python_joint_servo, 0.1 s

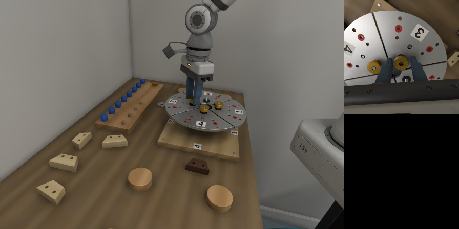R joints 29 23 120 0 37 -48, 446 -218 119, -1 0 -100, 32 -95 -1, 35. Torso joints 554. Base. Camera 575 338 388, -10 -86 -51, -99 9 6
arm.servo_j([0.515, 0.408, 2.093, 0.001, 0.647, -0.837])
arm.gripper.move(0.035)
torso.move(0.554)
base.move(0.000, 0.000, 0.000)

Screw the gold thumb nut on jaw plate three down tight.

arm.servo_j([0.516, 0.406, 2.097, 0.009, 0.642, -1.359])
